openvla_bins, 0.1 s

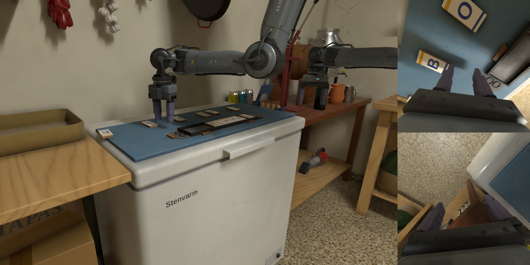R 527 -143 1092, 0 95 32, -100 -1 2, 94. L -127 -52 860, 1 95 31, 86 15 -48, 45. Base. Camera 271, 0 -95 -31

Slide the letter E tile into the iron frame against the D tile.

128 128 128 128 128 128 255 111 130 121 127 104 120 123 128 128 128
